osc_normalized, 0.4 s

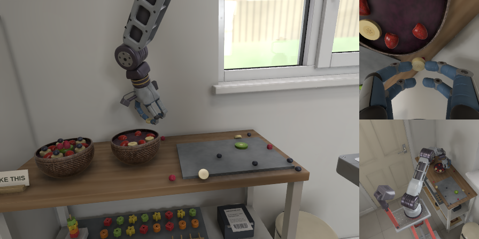R 595 -617 115, -17 -35 -92, 62 -76 17, 21, tips 18 -19 131, 18 18 131, -18 14 129, -18 -14 129. Camera 559 118 329, -8 -95 -29, -99 10 -5

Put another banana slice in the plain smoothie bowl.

[0.369, 0.150, 0.010, -0.052, -0.040, -0.167, 0.90, 0.000, 0.000, 0.000, 0.000, 0.000, 0.000, 0.000, 0.000, 0.000, 0.000, 0.000, 0.000]
